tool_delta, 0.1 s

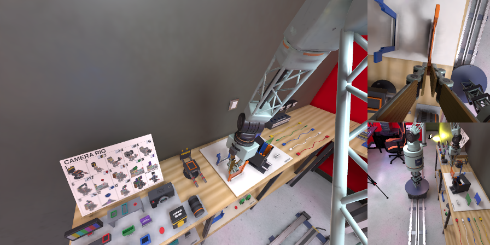R 283 662 432, 0 100 0, 47 0 -89, 8. Base. Camera 815, 0 60 80, 100 0 0

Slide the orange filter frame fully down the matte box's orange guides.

R500500475500500500493 B500500500
